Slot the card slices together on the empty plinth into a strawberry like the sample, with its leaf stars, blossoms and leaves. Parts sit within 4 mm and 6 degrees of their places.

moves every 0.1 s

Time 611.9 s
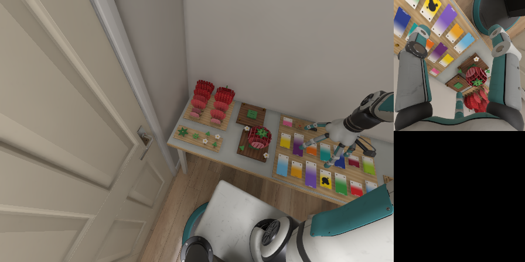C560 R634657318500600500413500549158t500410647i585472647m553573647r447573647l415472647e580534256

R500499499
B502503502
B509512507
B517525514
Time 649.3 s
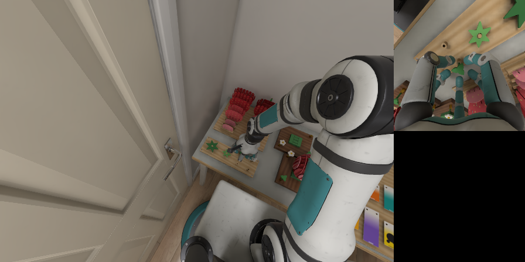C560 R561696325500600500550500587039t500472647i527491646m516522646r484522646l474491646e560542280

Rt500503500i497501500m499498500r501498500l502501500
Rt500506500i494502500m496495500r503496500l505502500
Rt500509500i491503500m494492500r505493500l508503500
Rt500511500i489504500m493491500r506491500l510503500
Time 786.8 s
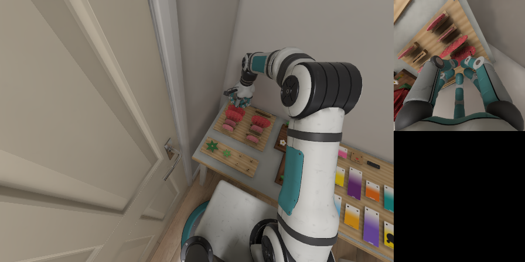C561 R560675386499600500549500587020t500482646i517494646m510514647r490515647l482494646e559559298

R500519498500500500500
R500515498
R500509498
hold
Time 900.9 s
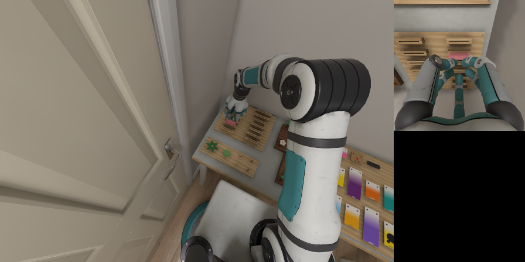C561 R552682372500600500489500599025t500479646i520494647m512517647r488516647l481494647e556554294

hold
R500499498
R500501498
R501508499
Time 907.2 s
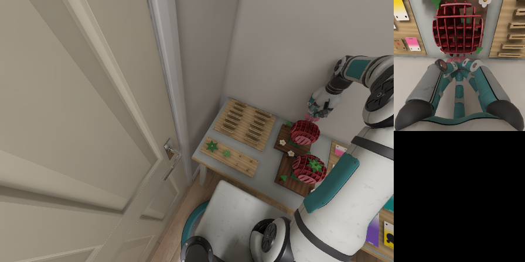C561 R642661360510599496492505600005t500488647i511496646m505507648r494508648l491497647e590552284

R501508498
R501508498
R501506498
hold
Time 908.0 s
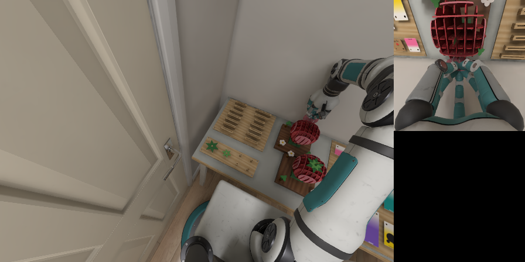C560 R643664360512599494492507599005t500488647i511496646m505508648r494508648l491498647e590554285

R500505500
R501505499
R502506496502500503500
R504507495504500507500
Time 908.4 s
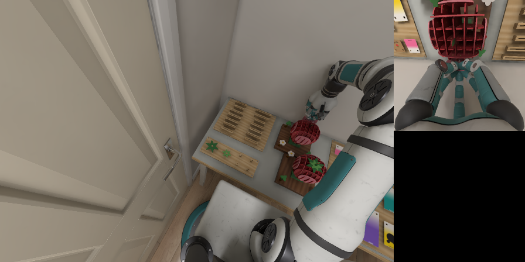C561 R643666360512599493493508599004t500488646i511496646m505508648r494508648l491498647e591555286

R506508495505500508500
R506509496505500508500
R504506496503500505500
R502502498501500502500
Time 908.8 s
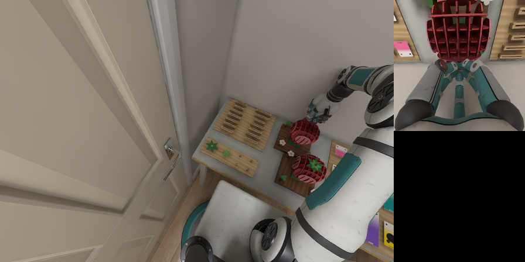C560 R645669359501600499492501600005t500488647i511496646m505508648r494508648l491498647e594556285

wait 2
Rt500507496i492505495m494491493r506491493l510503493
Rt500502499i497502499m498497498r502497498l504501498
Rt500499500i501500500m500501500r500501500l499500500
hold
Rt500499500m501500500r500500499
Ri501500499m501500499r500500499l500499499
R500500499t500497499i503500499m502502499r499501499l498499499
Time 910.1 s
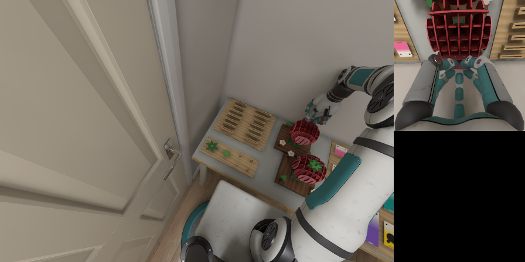C561 R645669359501600499492501600022t500479645i518494646m510515647r489515647l483495646e595557285

R500492499l500499500
R501485499500501500500i501500500m499499499r501499499
R502486499500505500500t500503499i494502498m496495497r503495497l505501498
R503491500501510500500t500507497i489503495m494491494r506491494l510503495
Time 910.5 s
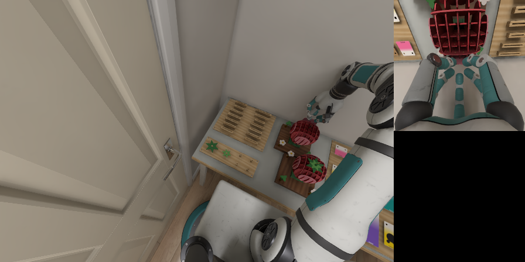C561 R645665359501600499495501600022t500477646i522493646m510514646r490514646l483494646e594555284

R504495501501512501500t500500501i500500501m501501501r499501501l500500501
R504498501500512501500t500501501i500500501
R504501501500513500500t500498501m501503502r498502502l498500501
R503503501501513500500t500504498i494502497m497496497r503496497l505502497
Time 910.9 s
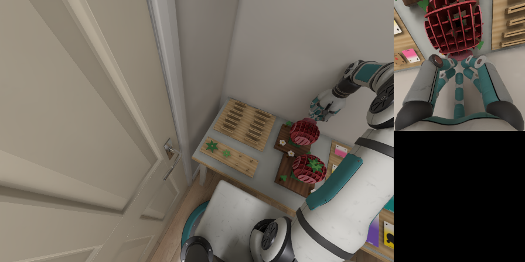C561 R647664360500600500515500599020t500480646i518494646m510514646r490514646l484495646e595556285

R502503501501508500500t500502500i499500500m501501500r499501500l498500500
R501504500t500501500i498500499m499499499r501499499l501500499
R500506499t500503499i496501498m498497498r503497498l504501498
R499509498t500505497i492503495m494492495r506492495l509503495
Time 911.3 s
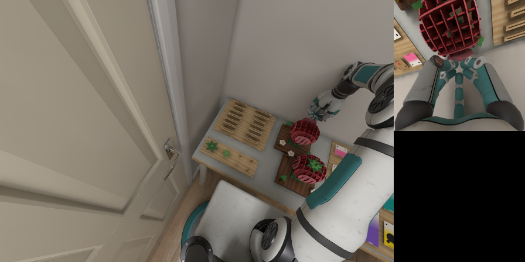C561 R648666361501600500522499598014t500484644i515495644m509512645r491512645l486495645e596557285

R499510498t500504498
R499510499i495502498
R499509499m497497498r503496498
R499507498
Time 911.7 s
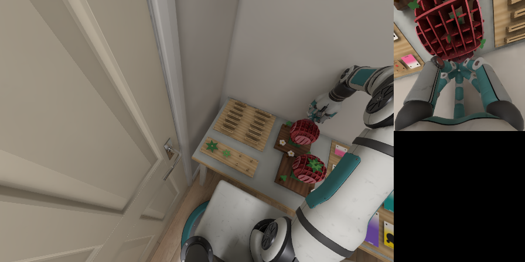C560 R647670360500600500522500598006t500487642i511496642m506508643r494508643l490496643e596559286

Rr502497498l503502498
R498501497t500494505i507498504m505507504r495507504l492498504
R498499496t500493505
R498498496t500492505m504506503r496506503
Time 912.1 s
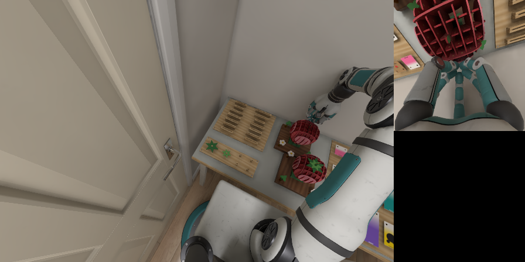C561 R647671360501600500522500598011t500486644i513495644m508510644r492511645l488496644e596558286

Rt500492504
Rt500496502
Rt500496502
hold
R499500498
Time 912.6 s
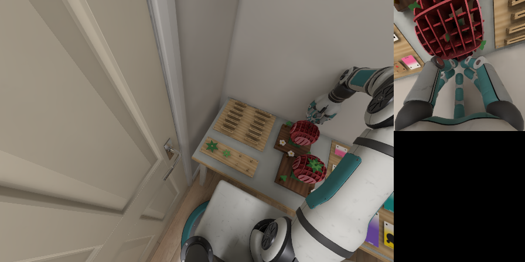C561 R647670359501600500522500598021t500482647i517494646m511515646r489515647l483494646e596558286

R499496498
R500492499
R500491498
R499492497t500501499
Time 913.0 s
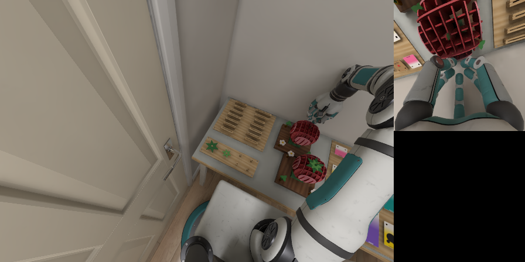C561 R647668359500600500522500598023t500478648i517494646m511515646r489515647l483494646e595557285

R498496497t500503498
R498501497
R499504498
R500504500
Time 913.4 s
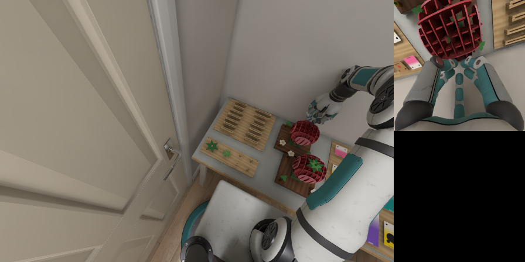C561 R646668359500600500522500598021t500481646i517494646m511515646r489515647l483494646e595556285

R501503501
R501502501
R501503500
R500505500
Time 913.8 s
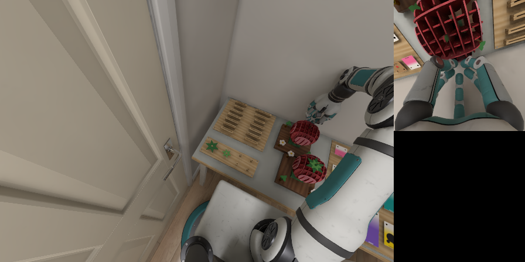C561 R646670359500600500522500598021t500481646i517495646m511515646r489515647l483494646e596557285

R501503499
R501501498
hold
hold
R500499498t500495501i505496501m502503500r498503500l496499500
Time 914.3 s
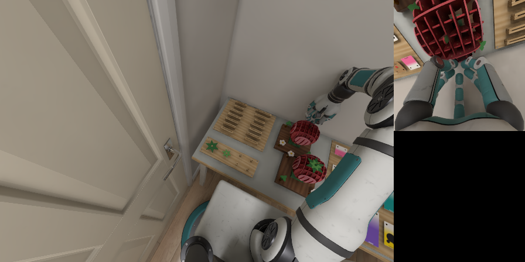C561 R647671359500600500522500598021t500482646i517496646m511515646r489515647l483494646e596558286

R500496498t500490501i510495501m504506500r496506500l492498500
R499486498500501500500t500485500i515493501m506509500r494508500l490497500
R495475497500504500500t500483499i518492500m507510500r493510500l488496500
R484467495500506500500t500484499i512496500m508510500r492510500l488496500
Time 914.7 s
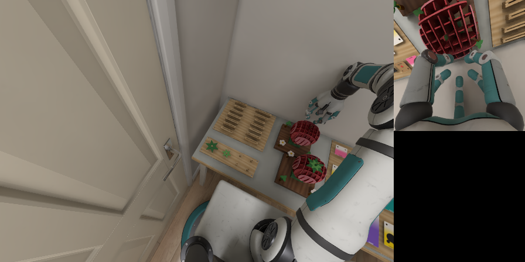C561 R645665359500600500524500597041t500468646i529490647m516522646r484522646l474492646e594555284

R472466494500508500500t500490500i509498500m508510500r492510500l488496500
R460473492500509500500t500493500i508499500m508510500r492510500l488496500
R452483491500510500500t500493500i509498500m507510500r493510500l488496500
R449492491500510501500t500491500i510497500m507510500r493510500l488496500
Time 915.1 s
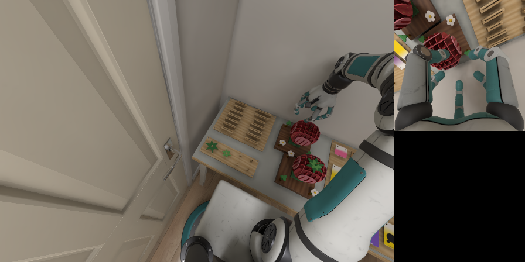C560 R629654356501600501537499593068t500456646i540487646m525533646r475533646l460487646e584545277

R449497491500509501500t500490500i511496500m507510500r493510500l488496500
R449501490500509500500t500492500i509497500m506508500r494508500l491497500
R449504490500510500500
R450506490500510501500
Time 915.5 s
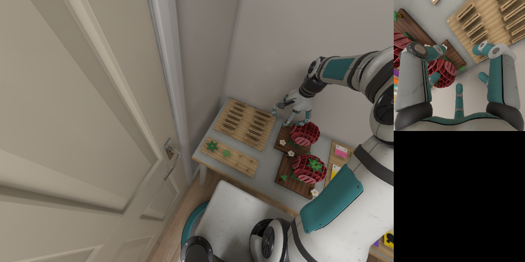C560 R606654353501600501551499586091t500446646i551484647m532543646r468543646l449483646e574539271

R450508490500509501500
R450510490500509501500
R450511490500510501500
R450512490500510501500
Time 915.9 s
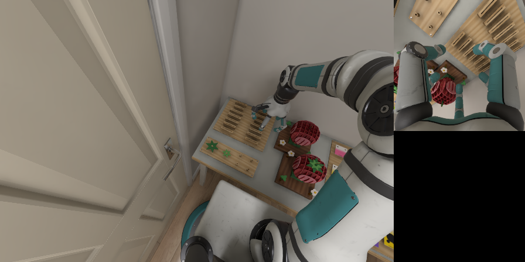C560 R581660348501600500565499576093t500446646i552483646m532544646r468544646l448483646e566536268

R451513490500510501500
R452515490500509501500
R452516491500509501500
R452517491500510500500
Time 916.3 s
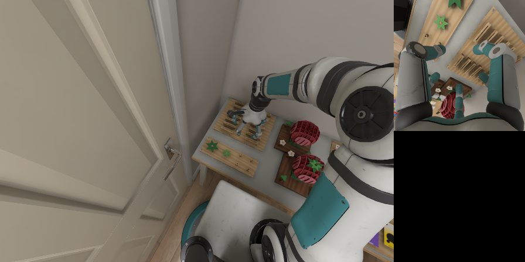C560 R559667345501600500575499566093t500446646i552483646m532544646r468544646l448483646e559536269

R452518490500510500500
R452519490501509501500
R454520491501509501500
R457522492500508501500
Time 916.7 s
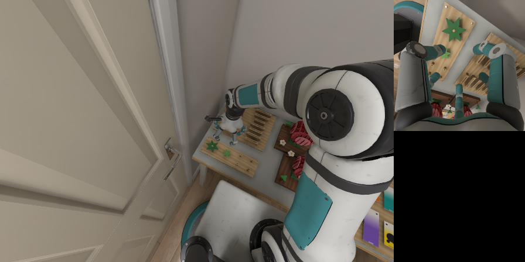C560 R538676342501600500584499554093t500446646i552483646m532544646r468544646l448483646e552538272

R461523492500506501500
R471524494
R482522496500501501500
R492517497
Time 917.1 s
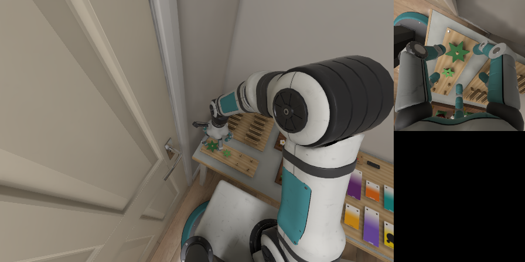C561 R526687339501600500586499551093t500446646i552483646m532544646r468544646l448483646e545543279

R498511498
hold
R501500499
hold
hold
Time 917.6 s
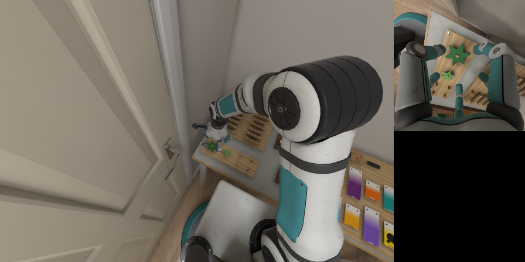C560 R526689339500600500586500551093t500446646i552483646m532544646r468544646l448483646e544544281

R501511499
R501523498
R500526499
R500523499
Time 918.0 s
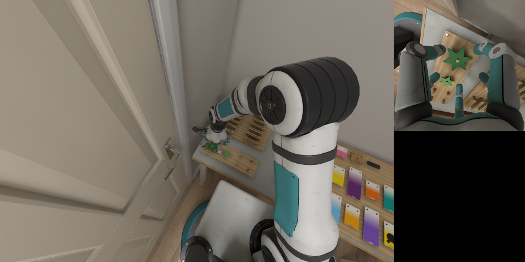C561 R526696339500600500586500551093t500446646i552483646m532544646r468544646l448483646e542549286

R501519499
R501513499
R501506499
hold
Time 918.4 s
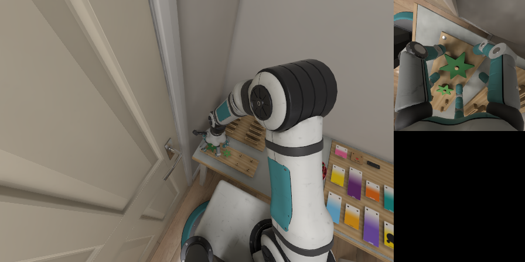C561 R526703339500600500586500551093t500446646i552483646m532544646r468544646l448483646e541553290

R500499498
hold
Rt500501500i498501500m499499500r501499500l502500500
Rt500505500i495502500m497496500r503496500l505501500
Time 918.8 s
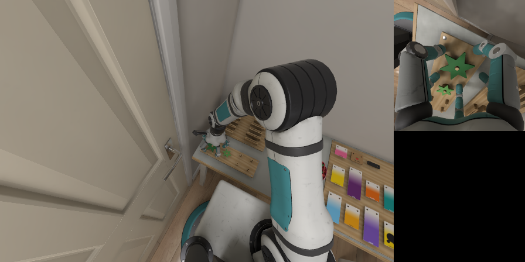C561 R526703339500600500586500551093t500446646i552483646m532544646r468544646l448483646e541553290

hold
Ri495501500m497496500r503496500l505502500
Rt500499500i495501500m497496500r503496500l504502500
Ri495501500m497496500r503496500l504502500
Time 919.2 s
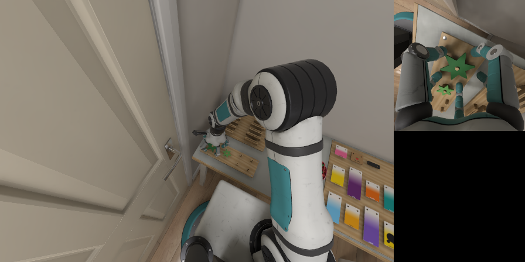C561 R526703339500600500586500551083t500449646i545485647m529539646r471539647l454485646e541552290

Ri495502500r503496500l505502500
Ri495502500m497496500r503496500l505501500
Ri495502500r503496500l505501500
Ri495502500m497496500r503496500l505501500
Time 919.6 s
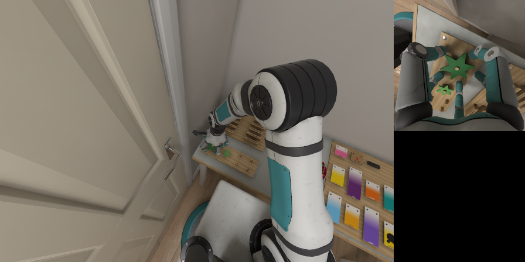C561 R526703339500600500586500551076t500448646i540487647m526535646r475535647l459487646e541552290

Ri495501500m497496500r503496500l504502500
Ri495501500r503496500l504502500
Ri495501500m497497500r503496500l504502500
Ri495502500m497497500r503496500l504501500
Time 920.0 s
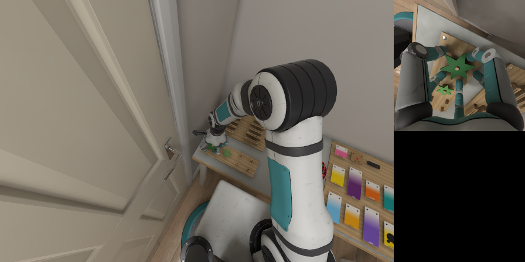C561 R526703339500600500586500551069t500448646i534488647m523531646r478530646l464489646e541552290

Ri495502500m497497500r503496500l505501500
Ri495502500m498496500r503496500l504501500
Ri495502500m498496500r503496500l504501500
Ri495502500m498496500r503496500l504502500
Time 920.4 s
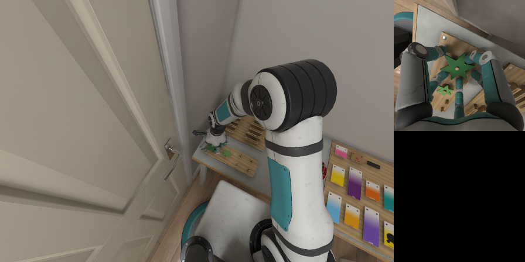C561 R526703339500600500586500551063t500448646i529490647m520528646r481526647l468490646e541552290

Ri495502500m497497500r503496500l504502500
Ri495501500m497497500r503496500l505502500
Ri499500500m497497500r503496500l502500500
Rm498496500r503496500l500499500
